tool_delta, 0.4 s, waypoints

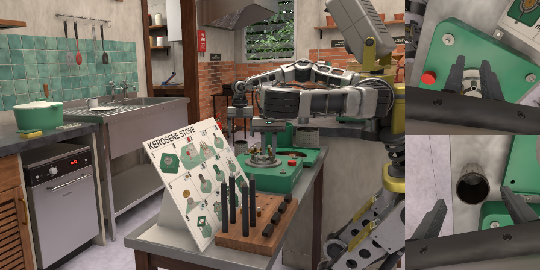R 160 313 1542, 1 100 0, 99 -1 -15, 83. L 220 307 1177, 0 100 0, -98 0 22, 24. Base. Camera 1207, -1 20 98, 100 4 0

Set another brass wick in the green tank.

R500500500 L641509527499500487500 B500500500
